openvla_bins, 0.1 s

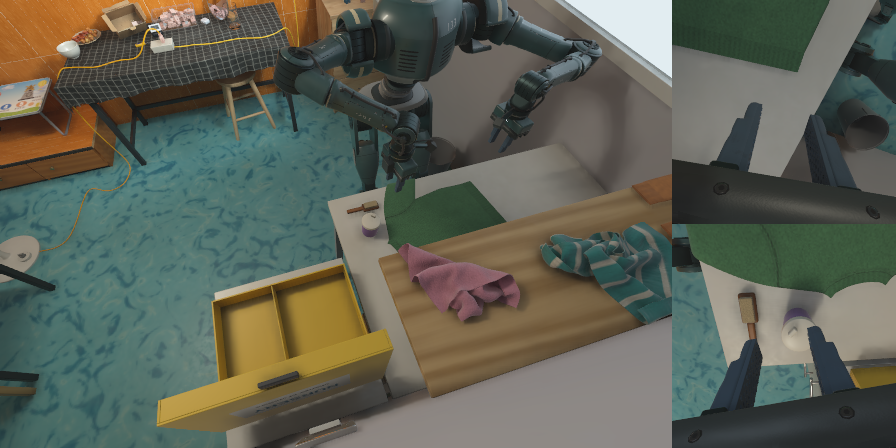R 176 -127 924, 3 51 86, 42 78 -47, 41. L 524 -260 986, 3 51 86, -42 -78 47, 39. Base. Camera 1730, -3 -50 -86

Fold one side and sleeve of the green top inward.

128 128 128 128 128 128 95 128 128 128 128 128 128 90 128 132 128
